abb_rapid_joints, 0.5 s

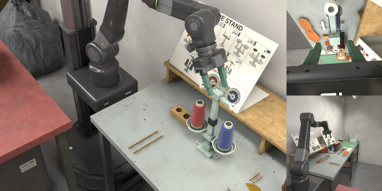R joints -13 30 59 -8 61 15, 708 56 1119, 51 -1 -86, 0 100 -1, 60. Torso joints 372. Base. Camera 1271 -694 1888, -59 46 -66, 61 79 -1
MoveAbsJ [-13.1,30.0,59.4,-8.0,61.1,15.2], vmax, fine, tool0;
g_MoveTo 59.5;
Set_torso [372.2];
Set_base [0.0,0.0,0.0];

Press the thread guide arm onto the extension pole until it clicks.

MoveAbsJ [-14.5,18.5,68.8,-8.6,63.5,16.4], vmax, fine, tool0;
Set_base [0.0,0.1,0.0];
